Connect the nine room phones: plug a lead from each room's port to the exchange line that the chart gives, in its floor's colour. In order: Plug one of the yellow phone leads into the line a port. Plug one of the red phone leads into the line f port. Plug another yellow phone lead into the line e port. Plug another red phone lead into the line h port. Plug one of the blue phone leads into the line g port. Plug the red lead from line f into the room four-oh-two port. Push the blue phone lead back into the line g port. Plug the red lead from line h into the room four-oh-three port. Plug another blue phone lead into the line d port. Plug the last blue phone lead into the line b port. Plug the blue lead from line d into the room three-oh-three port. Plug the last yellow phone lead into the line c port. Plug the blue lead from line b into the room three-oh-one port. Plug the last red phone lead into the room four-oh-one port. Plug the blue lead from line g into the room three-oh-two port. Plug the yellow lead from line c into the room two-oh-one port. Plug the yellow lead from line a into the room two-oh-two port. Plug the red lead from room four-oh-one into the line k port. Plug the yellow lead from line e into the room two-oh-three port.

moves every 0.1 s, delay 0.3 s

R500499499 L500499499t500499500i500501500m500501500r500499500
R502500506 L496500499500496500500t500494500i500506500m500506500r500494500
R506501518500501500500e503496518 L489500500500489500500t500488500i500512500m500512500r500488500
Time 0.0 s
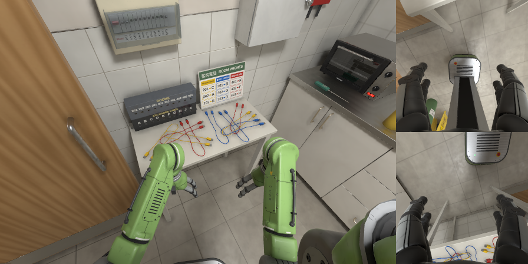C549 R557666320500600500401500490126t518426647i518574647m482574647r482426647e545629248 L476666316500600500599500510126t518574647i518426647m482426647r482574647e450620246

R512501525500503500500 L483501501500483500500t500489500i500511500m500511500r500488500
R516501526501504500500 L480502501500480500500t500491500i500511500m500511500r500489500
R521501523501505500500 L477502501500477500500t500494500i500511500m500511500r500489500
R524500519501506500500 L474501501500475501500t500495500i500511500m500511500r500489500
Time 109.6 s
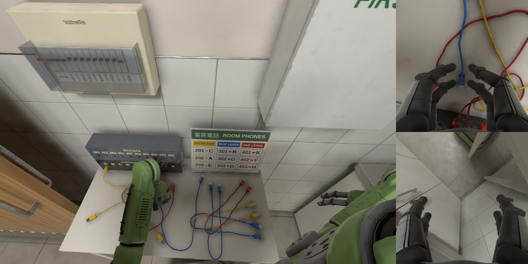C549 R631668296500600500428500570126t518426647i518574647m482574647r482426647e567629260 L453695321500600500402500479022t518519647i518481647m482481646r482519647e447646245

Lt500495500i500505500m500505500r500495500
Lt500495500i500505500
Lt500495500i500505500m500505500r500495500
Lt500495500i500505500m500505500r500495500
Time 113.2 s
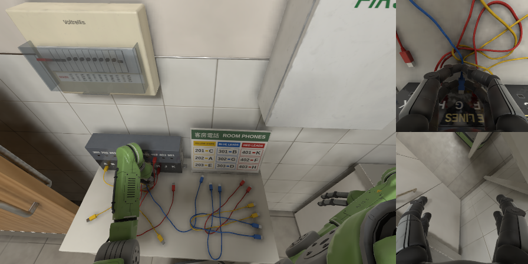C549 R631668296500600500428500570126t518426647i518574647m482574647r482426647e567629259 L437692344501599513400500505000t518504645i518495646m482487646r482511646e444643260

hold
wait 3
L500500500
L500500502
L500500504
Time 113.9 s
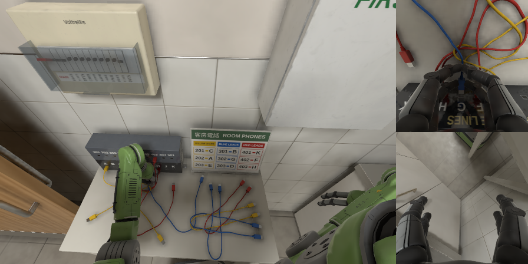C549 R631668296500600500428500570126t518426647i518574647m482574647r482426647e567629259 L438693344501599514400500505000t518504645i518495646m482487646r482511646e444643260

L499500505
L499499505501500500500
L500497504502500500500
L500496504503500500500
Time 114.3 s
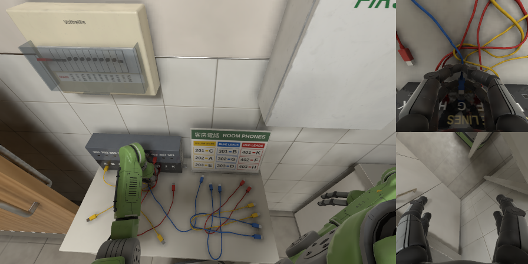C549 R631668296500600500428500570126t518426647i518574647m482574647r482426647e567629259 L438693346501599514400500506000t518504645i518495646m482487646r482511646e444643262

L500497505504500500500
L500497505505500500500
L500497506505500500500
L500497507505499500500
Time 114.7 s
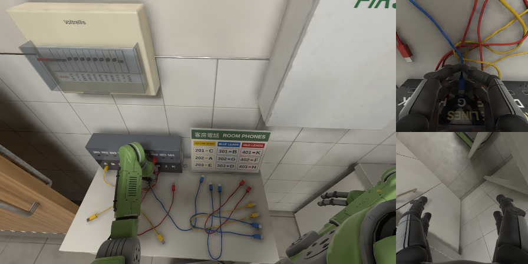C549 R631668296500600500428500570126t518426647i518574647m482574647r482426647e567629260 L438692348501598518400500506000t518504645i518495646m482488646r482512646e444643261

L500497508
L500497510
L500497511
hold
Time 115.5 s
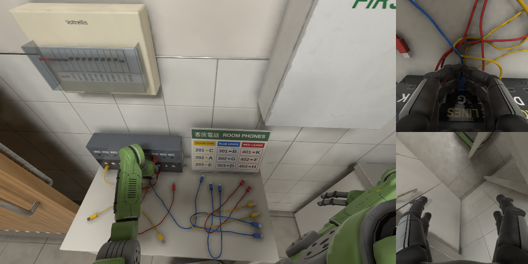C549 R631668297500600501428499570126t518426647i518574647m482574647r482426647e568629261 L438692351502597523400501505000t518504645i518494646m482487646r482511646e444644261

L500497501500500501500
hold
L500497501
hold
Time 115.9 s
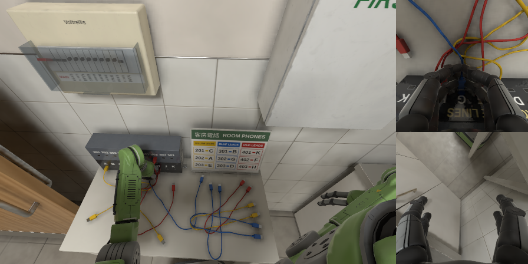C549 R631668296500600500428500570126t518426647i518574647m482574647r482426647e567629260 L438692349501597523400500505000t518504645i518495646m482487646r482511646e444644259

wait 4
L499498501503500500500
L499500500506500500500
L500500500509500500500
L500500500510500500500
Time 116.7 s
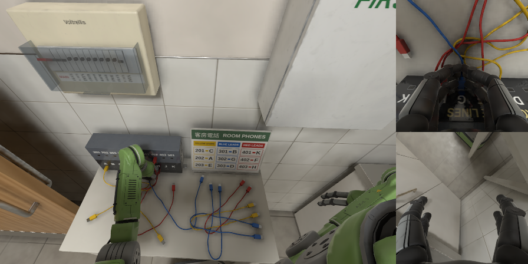C549 R631668296500600500428500570126t518426647i518574647m482574647r482426647e567629259 L438692349502597523400500505000t518504645i518494646m482487646r482511646e444644259

L499500502509500500500
L500499504
L500498506
L500498508
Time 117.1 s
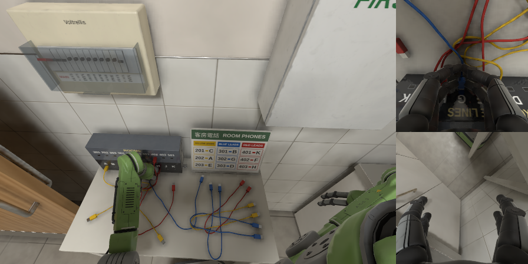C549 R631668296500600500428500570126t518426647i518574647m482574647r482426647e567629260 L438693350502594534400500505000t518504645i518494646m482488646r482512646e445646253

L500498509
L500498510
hold
L499498507
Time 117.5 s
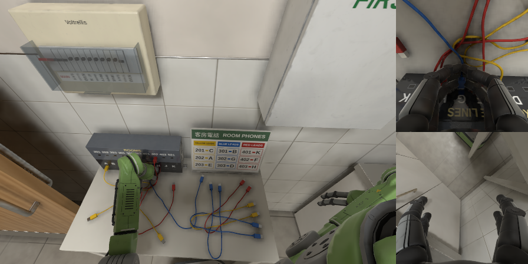C549 R631668297500600501428499570126t518426647i518574647m482574647r482426647e567629261 L438693351502594535400500505000t518504645i518494646m482488646r482512646e445646254

L499498505
L499498503
L500498502
L500498501
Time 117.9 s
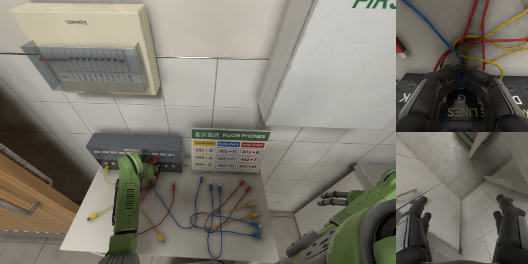C549 R631668297500600501428500570126t518426647i518574647m482574647r482426647e567629261 L438693350502594535400500505000t518504645i518494646m482488646r482512646e445646253

hold
hold
L500497501497501500500
L500496501494500501500
L500496501492500501500
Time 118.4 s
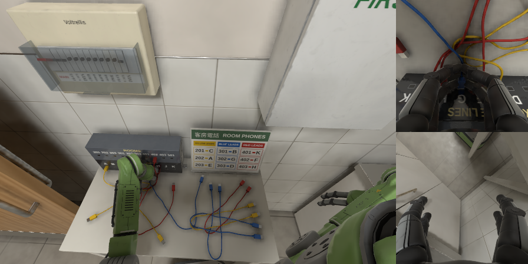C549 R631668296500600500428500570126t518426647i518574647m482574647r482426647e567629260 L438693349502594535400500505000t518504645i518494646m482488646r482512646e445646252

L500496501493500500500
L500496501496500500500
hold
hold
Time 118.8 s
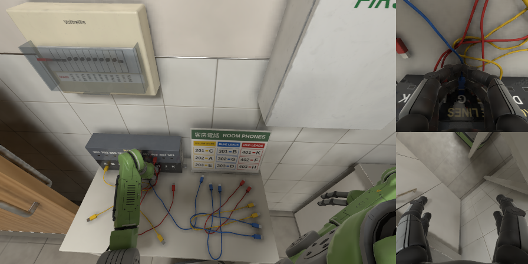C549 R631668296500600500428500570126t518426647i518574647m482574647r482426647e567629259 L438692349502597525400500505000t518504645i518494646m482488646r482512646e444644258

hold
hold
L499499501501500500500
L499499502504500500500
L500499503504500500500
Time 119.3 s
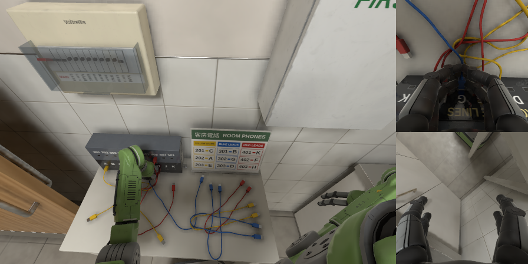C549 R631668296500600500428500570126t518426647i518574647m482574647r482426647e567629260 L438692349501597524400500505000t518504645i518494646m482488646r482512646e444644259

L500499505503500500500
L500499507
L499498509
L499498510
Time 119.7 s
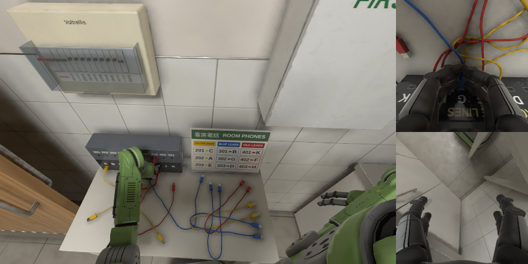C549 R631668296500600500428500570126t518426647i518574647m482574647r482426647e567629260 L438693350502596527400500505000t518504645i518494646m482488646r482512646e444645258

L500498512
L500499510
hold
L500498508
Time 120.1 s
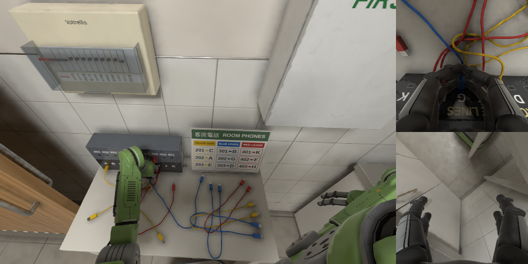C549 R631668297500600501428500570126t518426647i518574647m482574647r482426647e567629261 L438693352502596527400500505000t518504645i518494646m482488646r482512646e444644259

L500498506
L500499504
L499499502
L499499500
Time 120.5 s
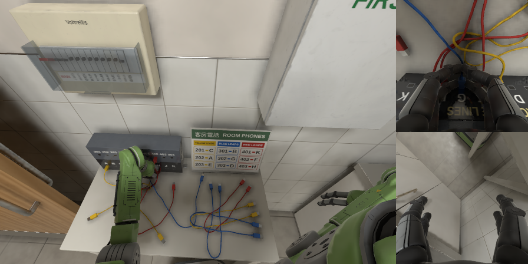C549 R631668297500600501428500570126t518426647i518574647m482574647r482426647e568629261 L438693352502596528400500505000t518504645i518494646m482488646r482512646e444644259

L500499498
L500499498
L500499498501500500500
hold
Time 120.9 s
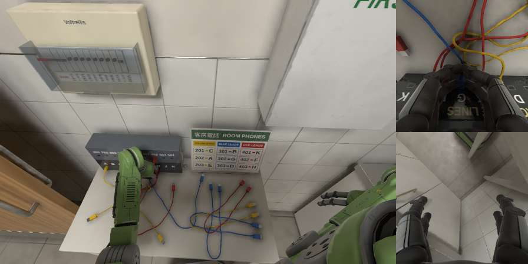C549 R631668296500600500428500570126t518426647i518574647m482574647r482426647e567629260 L438692350502596528400500505000t518504645i518494646m482488646r482512646e444645257

hold
hold
Lt501473482i500539471m500542472r500459472
Lt501483489i500527482m500531482r500469482
Lt501502498i500504496m500510496r500491496
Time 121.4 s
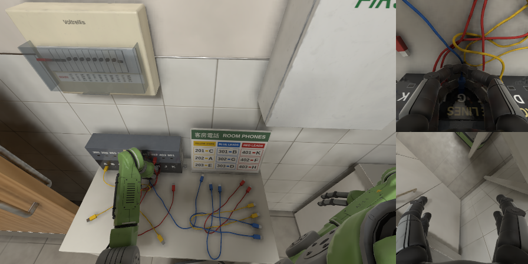C549 R631668296500600500428500570126t518426647i518574647m482574647r482426647e567629259 L438692350502596528400500505000t518504645i518494646m482487646r482512646e444645256

Lt500513501i500489500m500495500r500505500
Lt500515502i500486502m500494501r500507501
Lt500514502i500484502m500494500r500507500
Lt500505501i500488502m500495501r500504501
Lt500500501i500492500m500495500r500503500
L499499498t500498500i500496500m500495501
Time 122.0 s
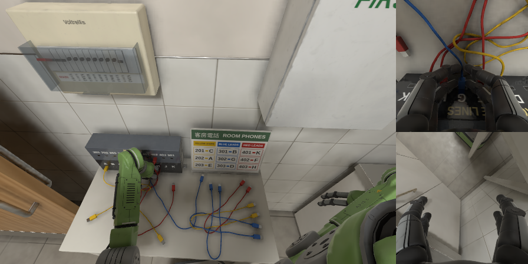C549 R631668296500600500428500570126t518426647i518574647m482574647r482426647e567629259 L438692350502596528400500505016t518517646i518485646m482484646r482516646e444645256

L498493494i500498500
L497488490499500500500i500500501r500503501
L495485486496500501500i500502501m500498501r500500501
L493485481492500501500i500504500r500499500
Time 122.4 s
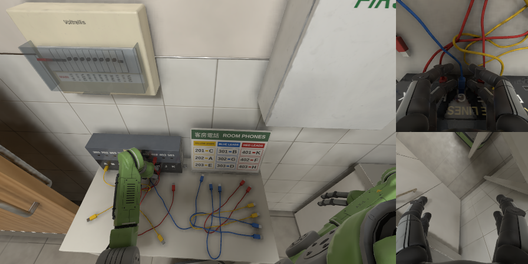C549 R631668296500600500428500570126t518426647i518574647m482574647r482426647e567629259 L438692349502596528400500505027t518519647i518476647m482481646r482518646e444645255

L493485474490500500500i500505499m500500501
L494485466490500500500m500501500
L499489457490500500500m500502500
L507493452490500501500m500502499
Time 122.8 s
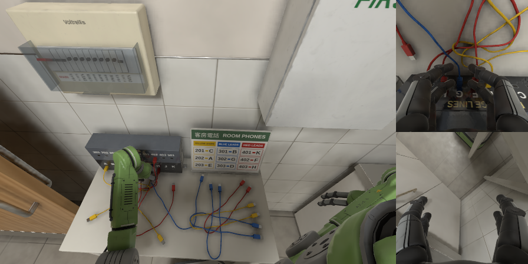C549 R631668296500600500428500570126t518426647i518574647m482574647r482426647e567629259 L436686342501598521400500505024t518518646i518478647m482478647r482519647e444644255

L524497459489500501500m500502499
L540501473490500500500
L549505488494499500500m500501500
L550508499497498500500
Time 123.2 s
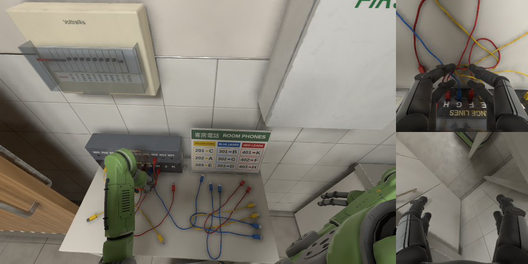C549 R631668296500600500428500570126t518426647i518574647m482574647r482426647e567629260 L440681323500600506400500505021t518518646i518481646m482480647r482519646e445643246

L543510512499496499500
L533512522499494499500
L524513524500494499500
L515512520501495499500
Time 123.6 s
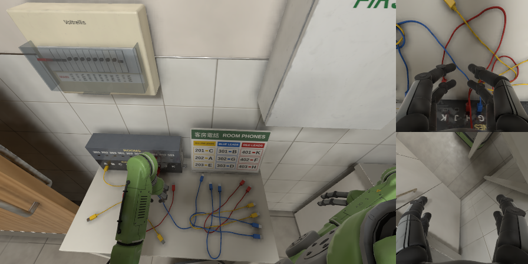C549 R631668296500600500428500570126t518426647i518574647m482574647r482426647e567629260 L458684320499600500400499503021t518518646i518481646m482481647r482519646e448643248

L508511514501497499500
L503509508
L501505502
hold
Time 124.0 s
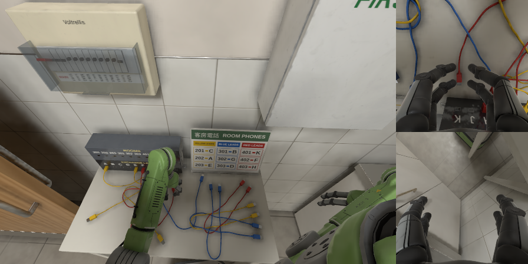C549 R631668296500600500428500570126t518426647i518574647m482574647r482426647e567629259 L467689330499600500400499495021t518518646i518481646m482481647r482519646e451643257

L499499499
hold
L499500500500499500500
hold
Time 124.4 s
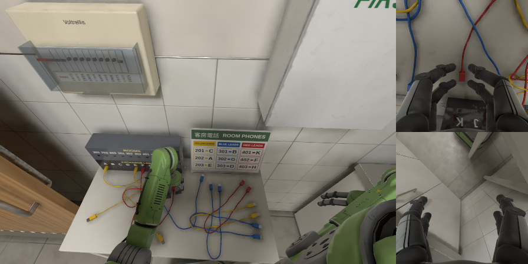C549 R631668296500600500428500570126t518426647i518574647m482574647r482426647e567629259 L468691331500600500400500494021t518518646i518481646m482481647r482519646e451644257

hold
L499500499
L499506499
L499513499500499500500
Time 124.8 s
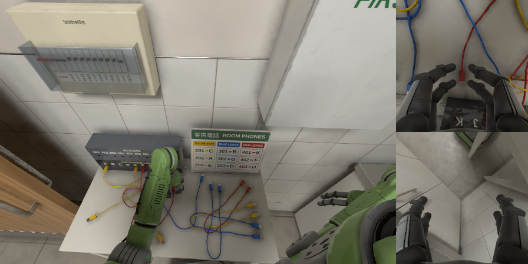C549 R631668296500600500428500570126t518426647i518574647m482574647r482426647e567629259 L468692331500600500400500494021t518518646i518481646m482481647r482519646e451644257

L499515499
L499512499
L499509499
L499506499t500498500i500502500m500503500r500498500
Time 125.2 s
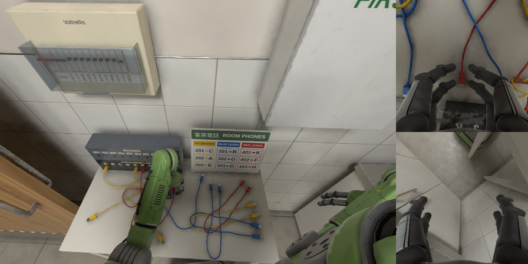C549 R631668296500600500428500570126t518426647i518574647m482574647r482426647e567629259 L468696331500600500400500493021t518518646i518481646m482481647r482519646e451644257

Lt500495500i500505500m500505500r500495500
Lm500505500
Lt500495500i500505500m500506500r500495500
Lt500495500i500505500m500506500r500495500
